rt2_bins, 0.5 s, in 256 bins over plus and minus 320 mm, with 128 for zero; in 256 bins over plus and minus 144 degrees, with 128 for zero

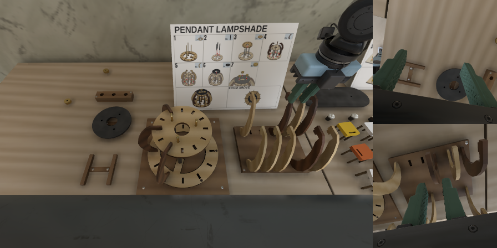R 481 -306 196, 0 0 -100, 1 -100 0, 22. L 394 426 279, -2 21 -98, 100 5 -1, 76. Base. Head 0 57. Camera 177 0 533, 54 0 -84, 0 -100 0

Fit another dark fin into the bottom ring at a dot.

0 128 128 115 128 128 128 255 128 128 128 128 128 128 79 128 128 128 128 128
